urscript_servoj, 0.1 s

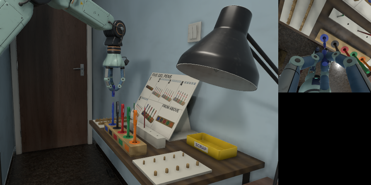R joints -12 18 79 -2 72 114, 506 106 205, -1 1 -100, -20 -98 0, 7, tips 0 -11 146, 10 5 147, -10 5 146. Torso joints 155. Base. Camera 31 -698 309, 60 79 -13, 79 -61 2
servoj([-0.2108, 0.3141, 1.3862, -0.0366, 1.2532, 1.9863])
rq_move(243)
set_thumb([0.000, -0.011, 0.146])
set_index([0.010, 0.005, 0.147])
set_middle([-0.010, 0.005, 0.146])
set_torso([0.155])
set_base([0.000, 0.000, 0.0000])

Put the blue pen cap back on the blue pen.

servoj([-0.2056, 0.3205, 1.4305, -0.0345, 1.2021, 1.9817])
rq_move(255)
set_thumb([0.000, 0.000, 0.140])
set_index([-0.007, -0.004, 0.135])
set_middle([0.005, -0.003, 0.137])
